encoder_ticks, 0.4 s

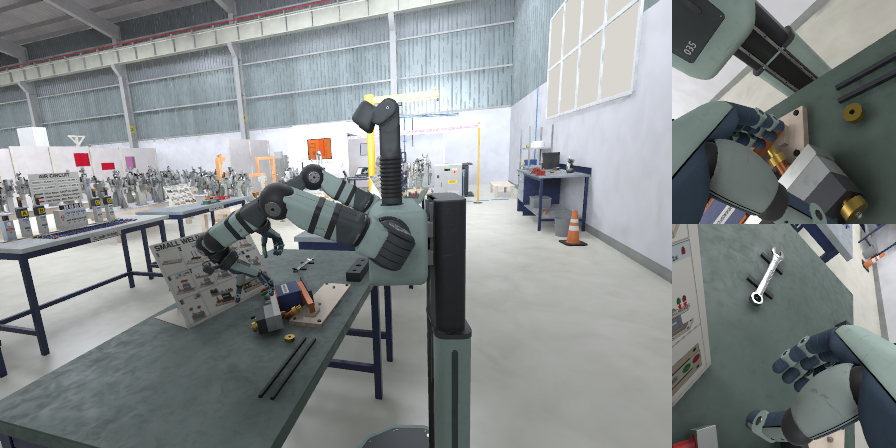R joints 129 -11 10 72 69 -63 73, 522 -238 154, 6 6 -100, -48 -87 -8, 38, tips 13 14 105, 17 64 105, 3 65 105, -10 65 102. L joints 121 6 19 68 -27 -94 -124, 470 122 127, -10 0 -100, 96 27 -9, 81, tips 13 11 103, 18 -89 104, 3 -90 105, -10 -90 102. Torso joints 719. Base. Camera 109 1065 518, 11 -98 -19, -99 -10 -6
3519,1924,2167,2864,2838,1329,2874,38,13,14,105,17,64,105,3,65,105,-10,65,102,3425,2116,2260,2826,1738,976,634,81,13,11,103,18,-89,104,3,-90,105,-10,-90,102,719,0,0,2048

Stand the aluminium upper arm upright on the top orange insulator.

3367,1840,2014,2675,2818,1043,3050,37,13,14,105,17,65,105,3,65,105,-10,65,102,3365,2079,2327,2785,1786,1015,679,81,13,10,104,18,-89,104,3,-89,105,-10,-90,102,719,0,0,2048
